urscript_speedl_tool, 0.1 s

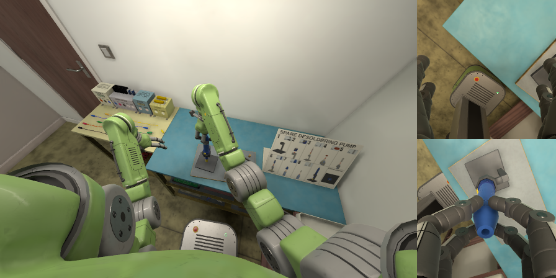R -11 559 398, 0 100 0, 63 0 78, 5, tips 19 -11 146, 18 10 145, -18 11 146, -18 -12 146. L -296 616 358, 5 98 17, 87 -13 47, 126, tips 18 74 147, 18 -74 147, -18 -74 147, -18 74 147. Base. Camera 849, 0 82 58, 100 0 0

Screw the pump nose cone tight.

speedl(in_tool([0.000, 0.000, 0.000, 0.00, 0.00, 0.00]), a=5) # right
rq_move(236) # right
set_thumb([0.000, -0.015, 0.001]) # right
set_index([0.000, 0.015, 0.001]) # right
set_middle([0.000, 0.000, 0.000]) # right
set_ring([0.000, -0.015, 0.000]) # right
speedl(in_tool([0.000, 0.000, 0.000, 0.00, 0.00, 0.00]), a=5) # left
rq_move(0) # left
set_thumb([0.000, 0.000, 0.000]) # left
set_index([0.000, 0.000, 0.000]) # left
set_middle([0.000, 0.000, 0.000]) # left
set_ring([0.000, 0.000, 0.000]) # left
set_base([0.000, 0.000, 0.00])
